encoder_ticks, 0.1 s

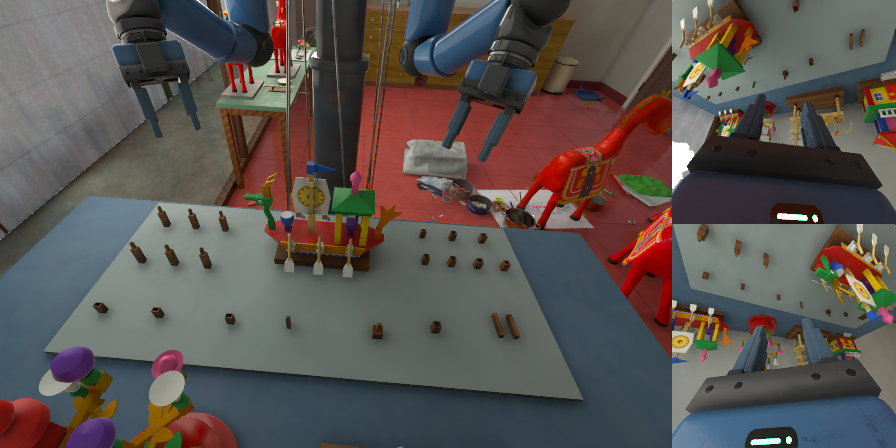R joints 21 -11 135 25 -105 -45, 407 -245 316, 41 28 -87, -57 82 0, 50. L joints 22 -11 135 26 -105 -46, 407 244 316, 41 -29 -86, 57 82 0, 50. Torso joints 840. Base. Camera 869 53 560, -72 -3 -69, -7 100 4
2292,1928,3584,2337,851,1531,50,2293,1926,3584,2339,855,1528,50,840,0,0,2048

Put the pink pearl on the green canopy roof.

done
